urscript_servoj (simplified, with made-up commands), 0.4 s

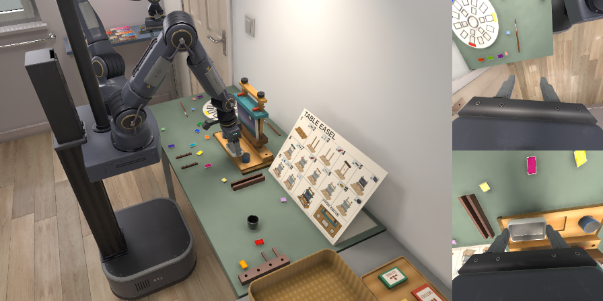R joints 0 35 -16 118 -33 17 20, 428 -277 85, 17 -1 -99, 5 100 0, 77. L joints -54 -10 -57 109 -29 77 79, 334 335 330, 1 0 -100, -96 26 -1, 54. Torso joints 573. Base. Camera -22 -1257 911, 31 73 -62, 91 -41 -4
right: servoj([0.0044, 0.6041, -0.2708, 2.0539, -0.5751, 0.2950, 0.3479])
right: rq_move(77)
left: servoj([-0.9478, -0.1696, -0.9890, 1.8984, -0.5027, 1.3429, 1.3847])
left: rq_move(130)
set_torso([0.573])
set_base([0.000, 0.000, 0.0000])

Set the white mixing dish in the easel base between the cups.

right: servoj([-0.1510, 0.7465, -0.2668, 1.9538, -0.5450, 0.3079, 0.4564])
right: rq_move(90)
left: servoj([-0.9476, -0.1708, -0.9886, 1.8988, -0.5028, 1.3434, 1.3848])
set_base([0.000, 0.000, -0.0002])
